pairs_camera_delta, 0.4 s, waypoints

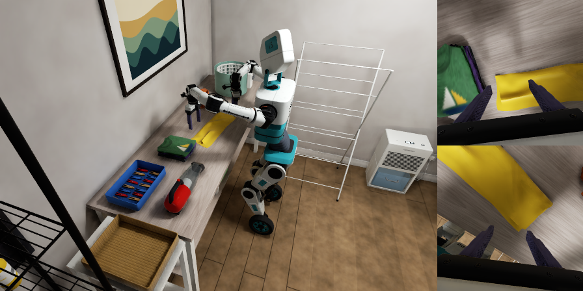R 116 -273 1957, -2 76 65, -11 -65 75, 84. L -164 -149 1790, 1 79 62, 47 -55 69, 95. Base. Camera 1111, 0 -78 -62

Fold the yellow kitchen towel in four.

R: position x=+0 y=+1 z=-6 rotation rx=-1.7 ry=+4.7 rz=+2.1 | L: position x=-10 y=-8 z=+1 rotation rx=+0.4 ry=-0.2 rz=+0.3 grip=+4 | base forward=+0 left=+0 turn_left=+0.0
